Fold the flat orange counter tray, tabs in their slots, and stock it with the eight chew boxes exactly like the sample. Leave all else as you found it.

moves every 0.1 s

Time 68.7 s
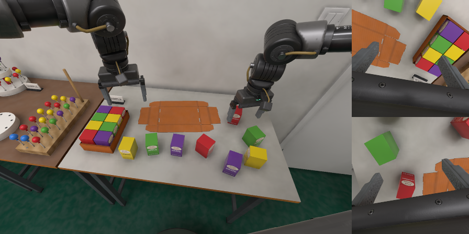C547 R567609354500600500402500482110e616521322 L458589356500600500402500482110e419510309 E490547

hold
B504500499
B515500496
B530500492
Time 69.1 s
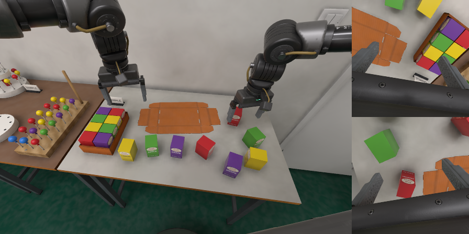C547 R567609354500600501402500482110e616521323 L458589356500600501402500482110e419510309 E490547

B544499488
B554499485
B558499485
B559499485
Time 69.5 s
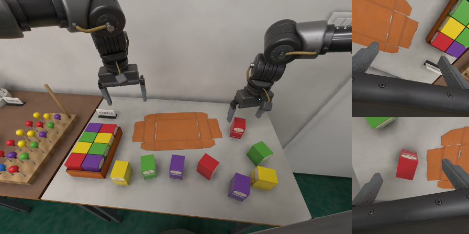C547 R567610353500600500402500483110e616521319 L458590356500600500402500482110e419510305 E490547

B554499486
B544500489
B532500492
B516500494
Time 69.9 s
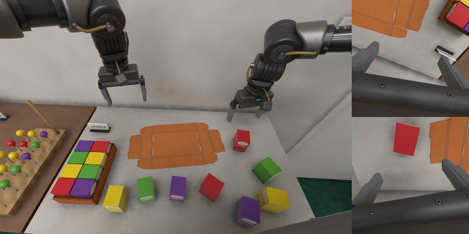C547 R568610353500600499402500483110e616521320 L458590356500600500402500482110e419510307 E490547

hold
hold
hold
hold
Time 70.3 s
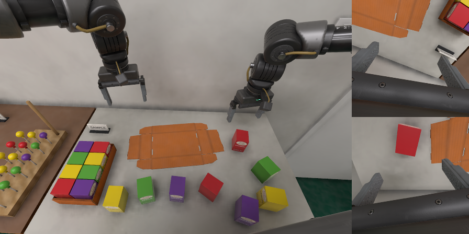C547 R567609354500600500402500482110e616521323 L458589356500600500402500482110e419510310 E490547

hold
hold
hold
R499499497500499500460 L500500498500501500465
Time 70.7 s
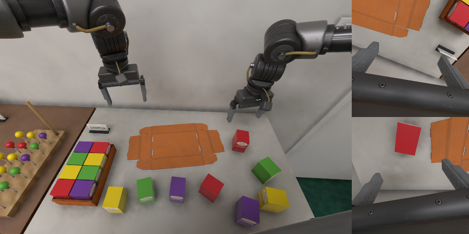C547 R567609354500600500402500482110e616521322 L458589356500600500402500482110e419510310 E490547

R492501494500496500460 L502504498500508500500e503495498
R483504489500491500460 L505510497500518500500e505494498
R470506479500482500460 L510517495500532500500e506497500
R460507470500474500460 L513522492500543500500e506502502
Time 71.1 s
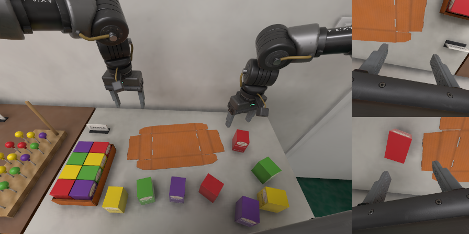C547 R559611347500600500406500465071e612521324 L461594354500600500401500515075e420509309 E490547

R454507466500466500460 L513523491500549500500e506506504
R454507466500460500460 L512522492500551500500
R455505468500455500460 L511519493500552500500
R456504468500451500460 L511517494500553500500
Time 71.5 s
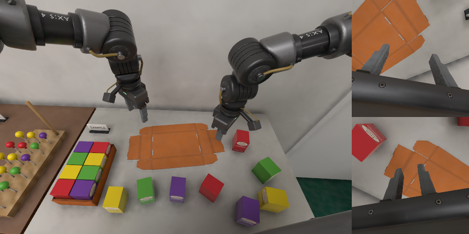C547 R541614334501600501441501420020e598519331 L466603351500600500435500576075e424511310 E490547

R457504468499452500473e453495514 L509514495500552500500
R457504468499455500500e450496512 L508512495500552499500
R458507469500463500500e449501511 L506511496500552499500
R460511471500471501500e448506508 L507511495500553500500
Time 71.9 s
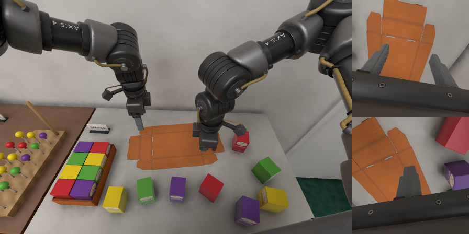C547 R523616321501600501496501400000e578519337 L469608350500600500503500600075e427510311 E490547

R470511478499482501500 L507510496500552500500
R481508486500490500500 L508510496500551500500
R491505493500496500500 L508511496500551500500e505504502
L509512495501552500500e506506503
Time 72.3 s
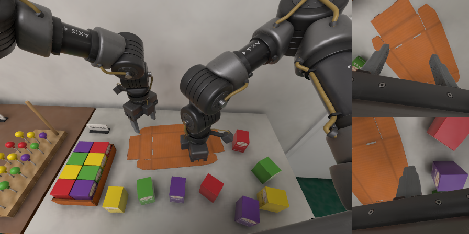C547 R516619316500600500509500400000e564521338 L472613348500600500569500573075e432510311 E490547

L511519493500553500500e505513506
L514525491500551500500e510516507
L514526491500540500500e508520508
L511521494500529500500e506518507
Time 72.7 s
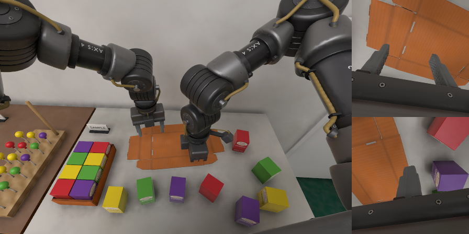C547 R516619316500600500509500400000e565521338 L477622345500600500598500518075e435516313 E490547

L506513496500516500500e503511504
hold
hold
hold
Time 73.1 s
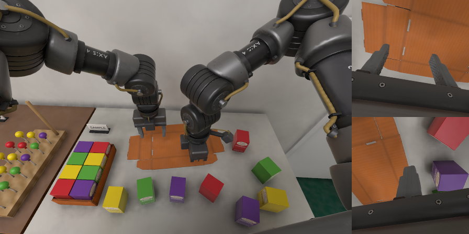C547 R516619316500600500509500400000e565521338 L479624344500600500600500508075e436519315 E490547

hold
R500504500 L501504500
R500510499 L501510500
R501518499 L501519500e498517505
R501525500 L500526500e496528508
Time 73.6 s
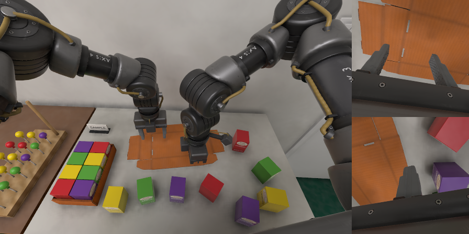C547 R516623316500600500509500400000e564524339 L479628344500600500600500509075e436522316 E490547

R500529500 L500531499500499500500e498531508
R500529500 L500531499
R501529500 L501526500e500523504
R501528499 L501519500e496523504
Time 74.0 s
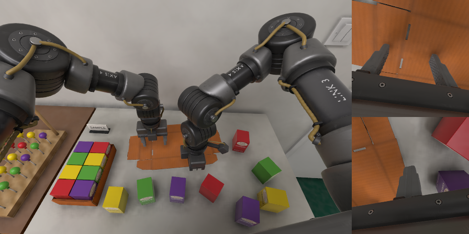C547 R517635316500600500509500400000e562535341 L479640344500600500600500509075e436533318 E490547

R500523499 L500513500
R500516500 L499511500
R500510502 L499512500
R500505505
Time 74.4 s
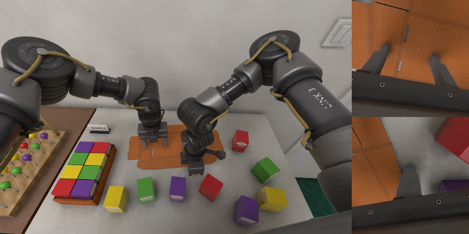C547 R517643316500600500509500400000e561543343 L479643345500600501600500509075e435538320 E490547

R499502507
R499502509
R499501510
R499500510
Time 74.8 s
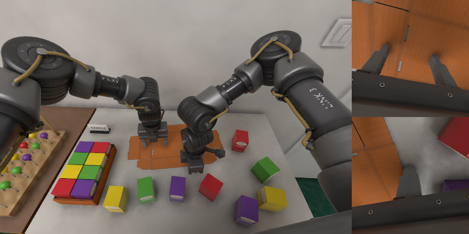C547 R516643318500600500509500400000e562543343 L479642345500600501600500509075e435538320 E490547

R500495507
R500489506
R499485507
R499485509
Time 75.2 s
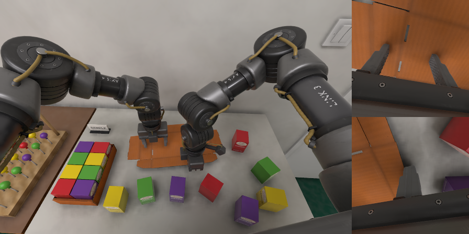C547 R516640319500600500509500400000e563540343 L479642345500600501600500510075e435538320 E490547

R498485512
R498486514
R498488516
R498491517
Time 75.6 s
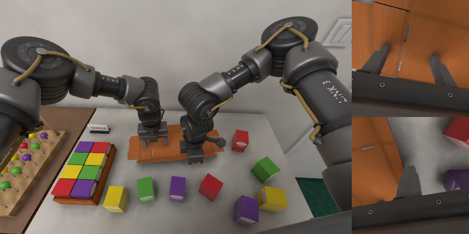C547 R516634323501600500509500400000e565535342 L479642345500600501600500510075e435538320 E490547

R498495518
R498498518
R498501518
R498503518e501497499
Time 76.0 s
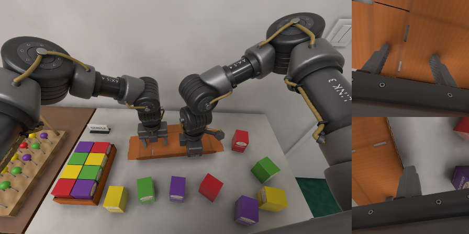C547 R515632328500600500509500400000e567534342 L479642345500600501600500510075e435538320 E490547

R499505519
R498506520
R498509521
R499512519
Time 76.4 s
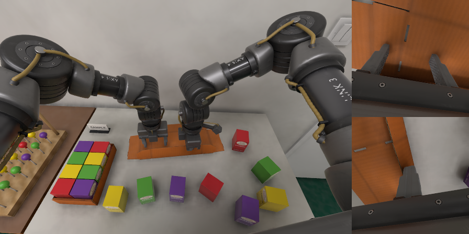C547 R515633335500600500509500400000e567533342 L479642345500600501600500510075e435537320 E490547

R499510513
R500504506
R500492499
R501483495
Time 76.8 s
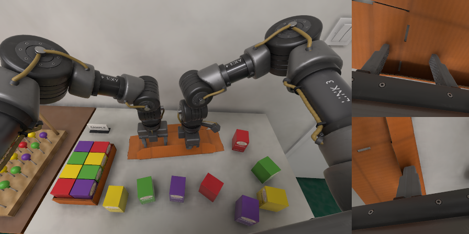C547 R515634337500600500509500400000e567534342 L479642345500600501600500510075e435537320 E490547

R501477493
R500477497 L499511499
R497486517 L499508499
R494495539 L499504500
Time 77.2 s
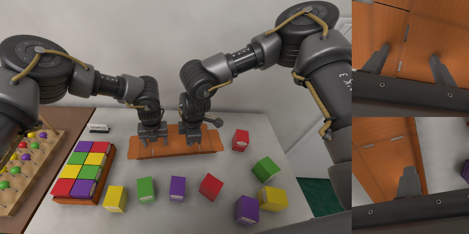C547 R515626337500600501509501400000e568528341 L479641345500600501600500510075e435537320 E490547

R493500552e492499500 L499503503
R492501553e487499500 L500503507
R492500553 L500504509
R492501552 L500504509
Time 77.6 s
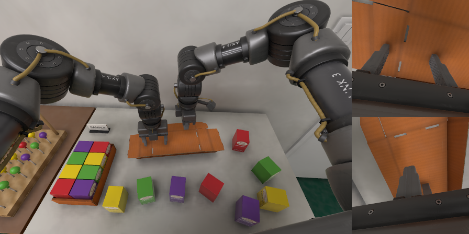C547 R512625358500600500509500400000e564528341 L479641346500600500600500510075e436537319 E490547

R493503550 L500508506
R494506547 L500511502
R495512538 L499512501
R496518529
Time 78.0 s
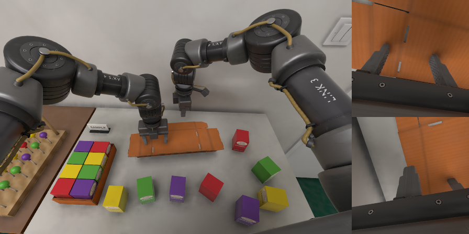C547 R509627376500600500509500400000e554533341 L479641348500600500600500509075e436538320 E490547

R498519518
R499514511
R499508505 L499512501500500500500
hold
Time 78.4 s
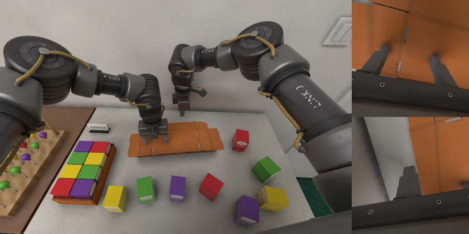C547 R509632381500600500509500400000e550538341 L479641348500600500600500509075e436538320 E490547

hold
R500502502
hold
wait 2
R500503504
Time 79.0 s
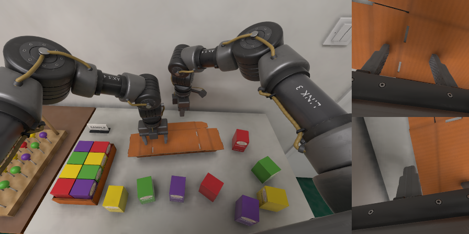C547 R509632381500600501509501400000e550538342 L479641348500600501600500509075e436538320 E490547

R500504504
hold
hold
hold
R499505502
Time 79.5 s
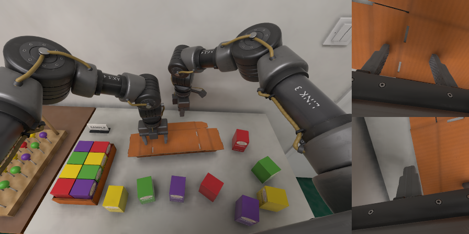C547 R509633381500600501509501400000e549539342 L479641348500600501600500509075e436538320 E490547

R499509503
R499516502499500500500
R500520502
R500521502
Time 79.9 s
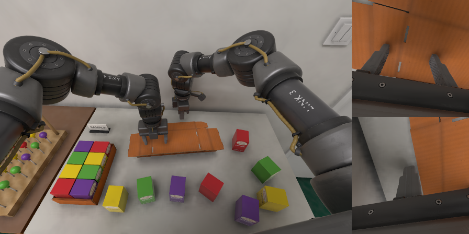C547 R509639381500600500509500400000e548542342 L479641348500600500600500509075e436538320 E490547

R500518502
R499511501
R500506499
R500504497
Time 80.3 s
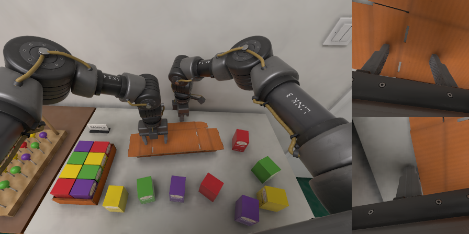C547 R509642381500600501509501400000e548545342 L479641348500600501600500509075e436538320 E490547

R500504495e502495500
R500503495e503495501
R500502495499500500500
R500497496
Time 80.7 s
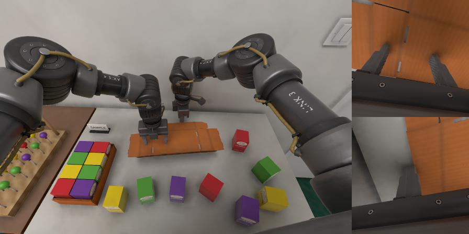C547 R509642379500600501508501400000e549544342 L479642347500600500600500509075e436538320 E490547

R500491496
R500487495
R500486493 L499512501
R500487490
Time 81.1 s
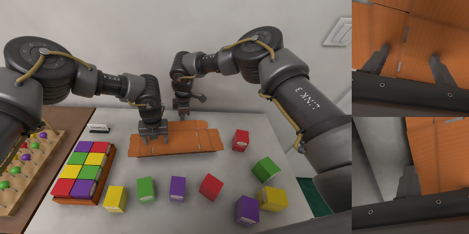C547 R509637378500600501509501400000e551540342 L479642347500600500600500509075e436538320 E490547

R500488488
R501490486
R501493486
R501497485
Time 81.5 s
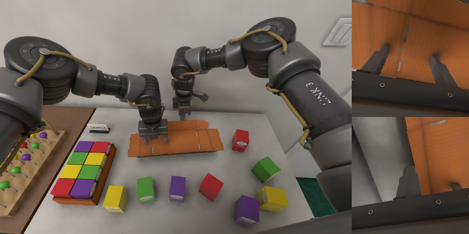C547 R509632373500600501508501400000e555536342 L479642348500600500600500509075e436538320 E490547

R501501485
R501504485
R501505486
R501506485
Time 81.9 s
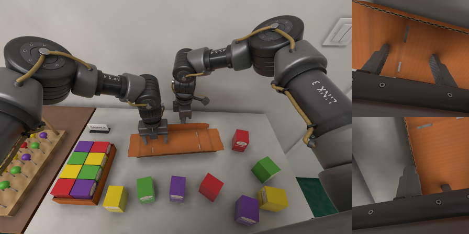C547 R510632367500600501509501400000e558535342 L479642348500600501600500509075e436538320 E490547

R501507483
R501511483
R501514484
R501517487
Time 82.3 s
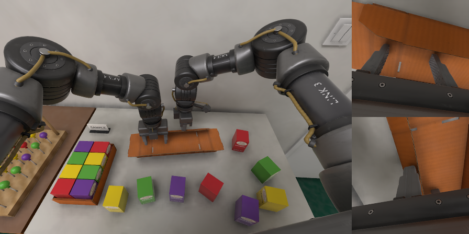C547 R510635361500600501509501400000e561537342 L479642348500600501600500509075e436538320 E490547

R501518490e501508501
R501515493
hold
hold
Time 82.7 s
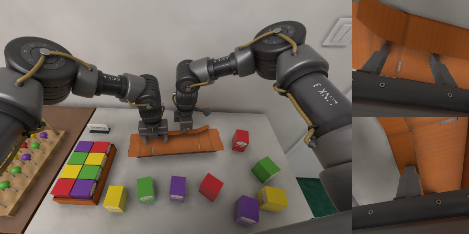C547 R510637359500600502508502400000e561538343 L479642348500600501600500509075e436538320 E490547

hold
R500510497
hold
hold
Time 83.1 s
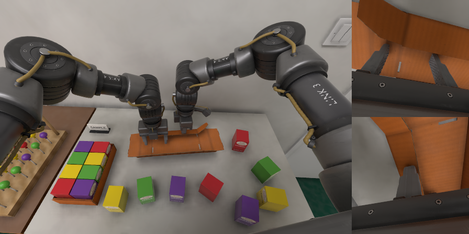C547 R510638359500600501508501400000e561538343 L479642348500600501600500509075e436538320 E490547

hold
hold
hold
hold
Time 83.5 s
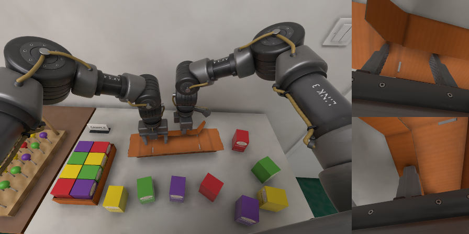C547 R510638359500600501508501400000e561538343 L479642348500600501600500509075e436538320 E490547

hold
R500505499
R500501501
R500495504
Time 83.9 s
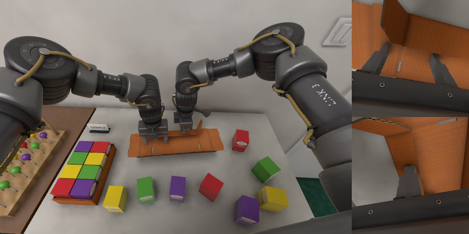C547 R510638359500600500509500400000e561538343 L479642348500600500600500509075e436538320 E490547

R499489508
R499486513499501500500
R501488520
R504492525
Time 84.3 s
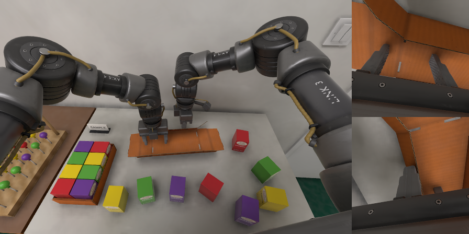C547 R511633364500600500508500400000e560535342 L479642348500600501600500509075e436538320 E490547

R513498526
R522502525
R530504522
R534506520e520500500
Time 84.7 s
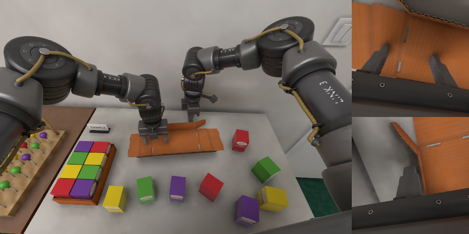C547 R520633373500600500508500400000e564536342 L479642348500600501600500509075e436538320 E490547

R532510517e518502500
R529512512
R526510497
R524506483
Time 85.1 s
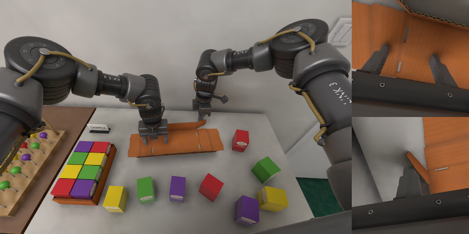C547 R532636374500600500508500400000e573537342 L479642347500600500600500509075e436538320 E490547

R517502473
R508501472
R497502473
R488502476
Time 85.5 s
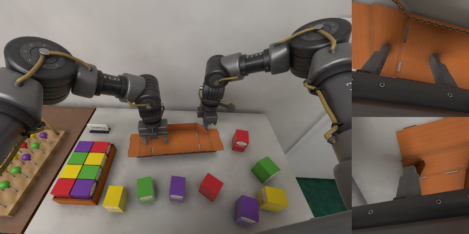C547 R534636363500600500508500400000e582536341 L479642348500600501600500509075e436538320 E490547

R480502481e487498502
R475502487499498500500e479498503
R471501496499492500500
R471501504500485500500
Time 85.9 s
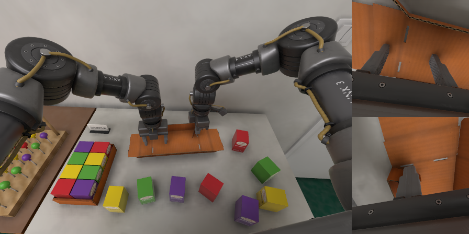C547 R524636358500600500515500401000e575535342 L479642348500600501600500509075e436538320 E490547

R475501512500481500500
R481502515500480500500
R490502512499480500500
R497500506500480500500
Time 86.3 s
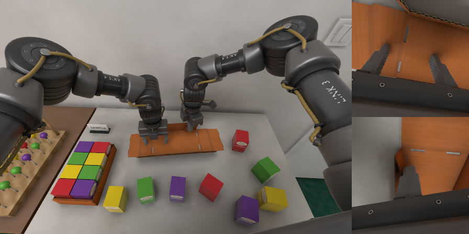C547 R518636362500600499542499409000e566535342 L479642348500600501600500509075e436538320 E490547

R504492498500481501500
R508484492500481501500
R511479489500485500500e514475494
R512479487500489500500
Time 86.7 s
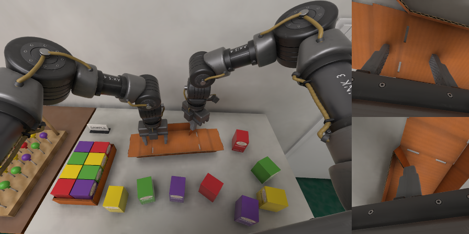C547 R521629358500600500562501421000e569528341 L479642348500600501600500509075e436538320 E490547

R511487481499489500500
R510495475499485500500
R510501470499482499500
R510502470500481500500
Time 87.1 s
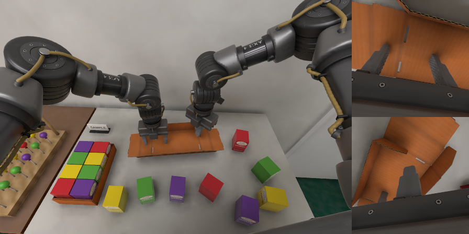C547 R525626347500600500577500436000e575523339 L479642348500600501600500509075e436538320 E490547

R510502469499482500500
R510502470499482500500
R510501470499482500500e505494497
R510502470500482500500
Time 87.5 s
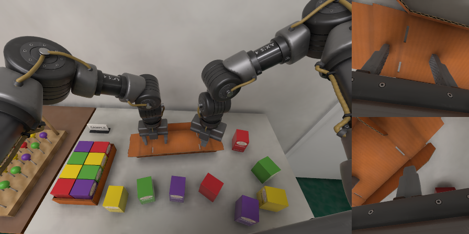C547 R529626334499600500591501458000e579522338 L479642348500600501600500509075e436538320 E490547

R509506474500484500500
R507512480499487500500
R504522489499492499500
R503528498499495499500e501527508
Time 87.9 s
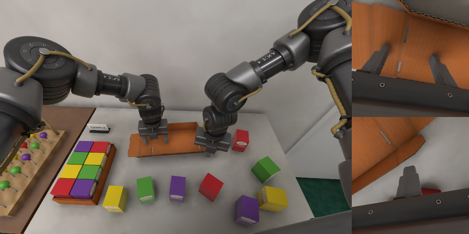C547 R532632326500600500596500473000e579524339 L479642348500600501600500509075e436538320 E490547

R511521513500491500500e517527503
R520510526500485500500
R516503533500482500500
R505502533500481500500
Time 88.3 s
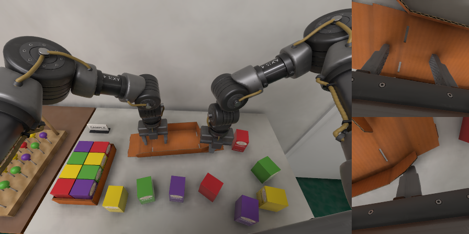C547 R537636335500600500600500493000e586531339 L479642348500600501600500509075e435538320 E490547

R492501531500484500500
R484501527500488500500
R477501520500494500500
R473501512
